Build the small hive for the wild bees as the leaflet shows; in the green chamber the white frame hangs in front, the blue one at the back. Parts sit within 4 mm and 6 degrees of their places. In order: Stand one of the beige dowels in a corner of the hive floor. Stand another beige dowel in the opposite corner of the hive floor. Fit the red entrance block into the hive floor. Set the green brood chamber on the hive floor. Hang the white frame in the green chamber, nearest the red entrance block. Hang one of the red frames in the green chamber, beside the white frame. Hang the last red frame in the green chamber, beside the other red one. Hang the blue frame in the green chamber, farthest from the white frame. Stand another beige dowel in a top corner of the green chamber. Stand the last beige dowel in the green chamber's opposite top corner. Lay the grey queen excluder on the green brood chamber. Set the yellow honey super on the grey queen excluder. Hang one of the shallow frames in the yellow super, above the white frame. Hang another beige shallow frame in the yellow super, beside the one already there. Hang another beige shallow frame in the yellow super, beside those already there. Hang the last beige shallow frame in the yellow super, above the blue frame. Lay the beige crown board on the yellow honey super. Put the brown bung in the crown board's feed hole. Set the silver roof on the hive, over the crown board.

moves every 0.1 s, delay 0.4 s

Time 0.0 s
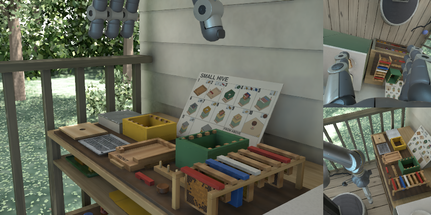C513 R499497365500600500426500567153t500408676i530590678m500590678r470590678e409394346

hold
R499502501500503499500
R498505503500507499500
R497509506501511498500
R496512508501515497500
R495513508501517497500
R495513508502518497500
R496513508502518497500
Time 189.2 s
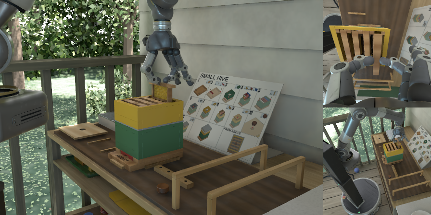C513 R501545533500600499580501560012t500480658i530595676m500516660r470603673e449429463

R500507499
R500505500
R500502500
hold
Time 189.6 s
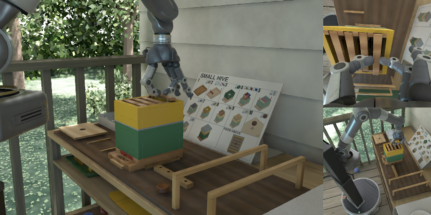C513 R501554533500600499580501560012t500480658i530595676m500516660r470603673e453432465

hold
Rt500506496m500491496r500504498
R500499500t500502499m500497499r500501499
Rt500499500m500501500r500499500
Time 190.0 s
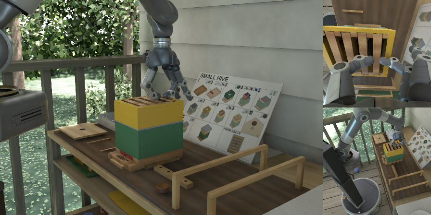C513 R501557533500600499580501560012t500480659i530595676m500516660r470603673e454433465

Rt500497500m500502500
Rt500496500m500503500r500500501
Rt500498500i500511494m500503500r500509495
Ri500517491r500513492
R500497500i500516491r500512492
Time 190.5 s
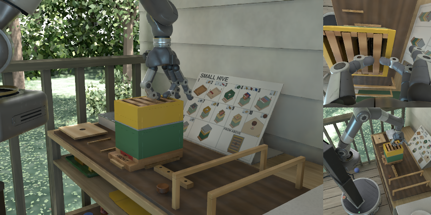C513 R501556533500600499580500560013t500480658i530595676m500516660r470603673e454433465

R500494500i500509494m500501500
R500489500i500508494r500506495
R500485500i500509493r500507494
R500487500i500509493r500507494
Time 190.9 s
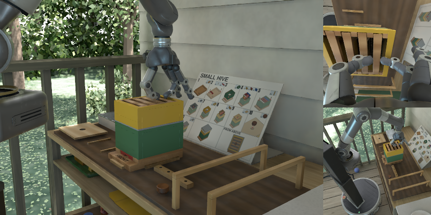C513 R501556533500600499580501560018t500477658i530604672m500519660r470610669e454433465

R500491500i500507494
Rr500503497
Ri500503498
hold
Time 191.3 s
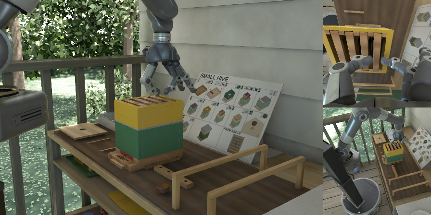C513 R501552533500600499580500561019t500478658i530617663m500519660r470619662e452431464

hold
Rt500498503i500498502m500503503r500499501
Rt500483514i500490508m500518514r500491508
Rt500460520i500483512m500543520r500479515
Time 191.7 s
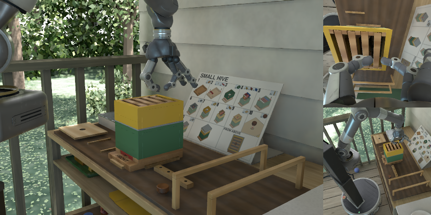C513 R501549533500600499580500560019t500478658i530624657m500519660r470624658e451430464

Rt500444515i500477515m500557514r500475516
Rt500447504i500476513m500550503r500479512
Rt500469499i500482509r500485507
Rt500485497
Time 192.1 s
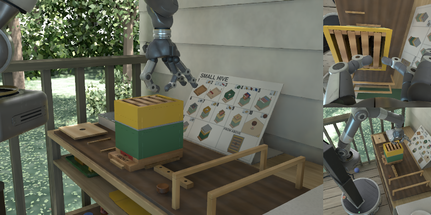C513 R501550533500600499580501560029t500473663i530622660m500525666r470622659e451430464

Rt500493498m500504499
hold
R500496500
R499490500
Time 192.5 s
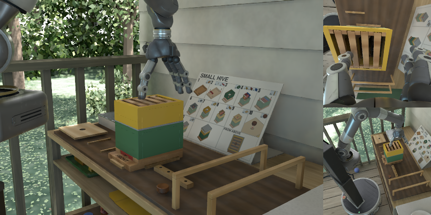C513 R501550533500600499580501560148t500415678i530594676m500586679r470595676e451430464

R496483502
R492477506
R485481512
R476493518
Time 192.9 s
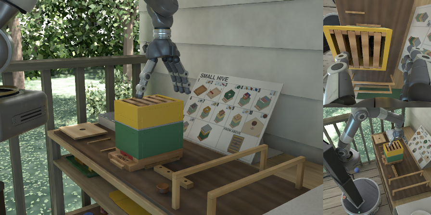C513 R501549533500600499580501560153t500408676i530591678m500590678r470591678e451430464

R468506523
R463517527e499504513
R461522529
R460523529
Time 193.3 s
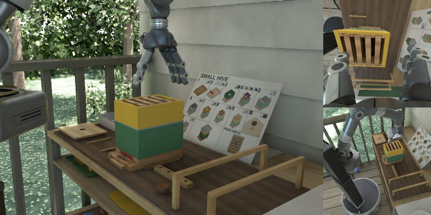C513 R497541535500600500580500560153t500407676i530591678m500590678r470591678e447427463

R460523530501500500500
R460523529
R460523529
R461523529
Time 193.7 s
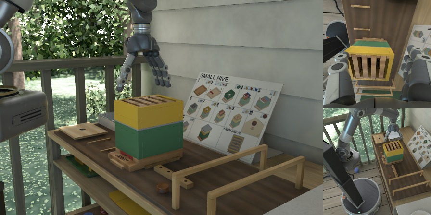C513 R481547546500600499580501560153t500407676i530591678m500590678r470591678e445429469

R460523529
R460522529e497514526
R461522529
R461523529501500500500
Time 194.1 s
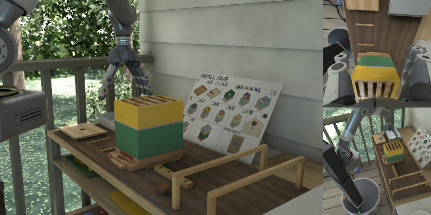C513 R463557559500600499580501560153t500407676i530591678m500590678r470591678e443433480

R460523529
R460523529
R461523528
R462525528
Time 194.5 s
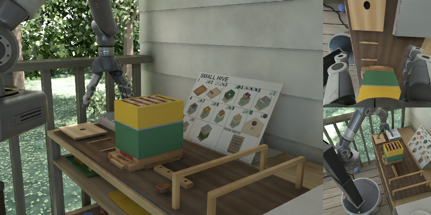C513 R445567572500600499580501560153t500407676i530591678m500590678r470591678e441439493

R468528524
R477533517e493525522
R487530509e498521515
R495522504
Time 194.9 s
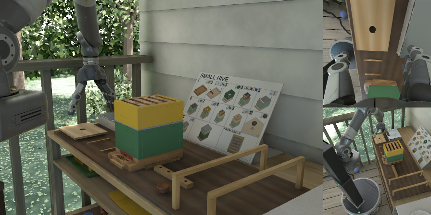C513 R427578585500600499580501560153t500407676i530591678m500590678r470591678e435449507

R499513501
R500507500
R500503500501500500500
R500501500
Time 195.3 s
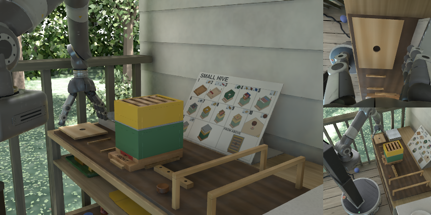C513 R416591592500600499580500560153t500407676i530591678m500590678r470591678e430460518

hold
hold
hold
hold
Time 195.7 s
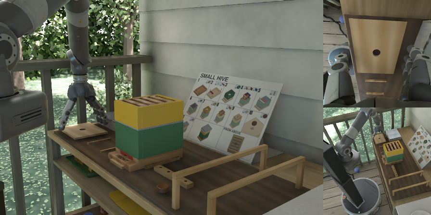C513 R416595593500600500580500560153t500407676i530591678m500590678r470591678e430462519

R500505500
R500511500
R501513500
R501512501
R500508500
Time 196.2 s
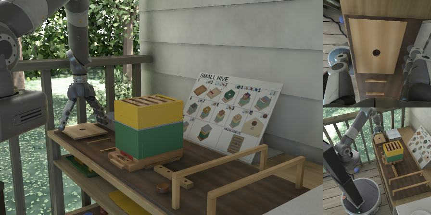C513 R416596593500600501580500560153t500407676i530591678m500590678r470591678e430462519

R499505500
hold
hold
hold
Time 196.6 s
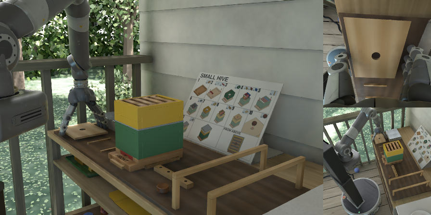C513 R416601593500600500580500560153t500407676i530591678m500590678r470591678e430465521

Rt500508500i500491500m500491500r500491500
Rt500512500i500488500m500488500r500487500
Rt500511500i500489500m500489500r500488500
Rt500501500i500502500m500502500r500502500
Rt500504503i500501501m500500501r500501501
Rt500510504i500496502m500496502r500496502
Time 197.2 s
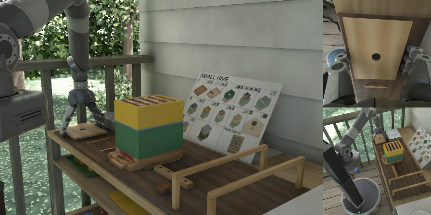C513 R416602593500600500580500560153t500410676i530588678m500587678r470588678e430466521

Rt500514504i500493502m500493502r500492502
Rm500493502r500493502
R501497500t500514503i500492502m500491502r500491502
R501491499
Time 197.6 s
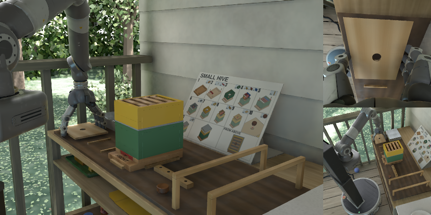C513 R416602593500600500580500560145t500415676i530583678m500583678r470583678e430466521

R500480499
R499468500t500514503
R501457499
R504450497500502500500e502473480
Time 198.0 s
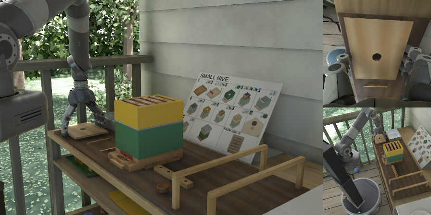C513 R416601593500600500580500560141t500417677i530581679m500581679r470581679e430466521

R507449492499505500500
R512450487499508500500
R517455482499511501500
R523461476499515501500
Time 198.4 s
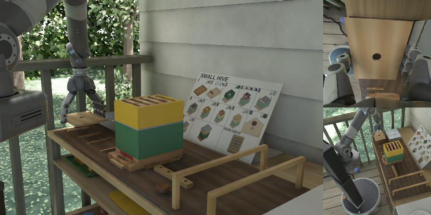C513 R416585593500600501580499560141t500416677i530581679m500581679r470581679e429457516

R527470472499518500500
R528478470499518500500
R529484470499518500500
R529487470499519500500
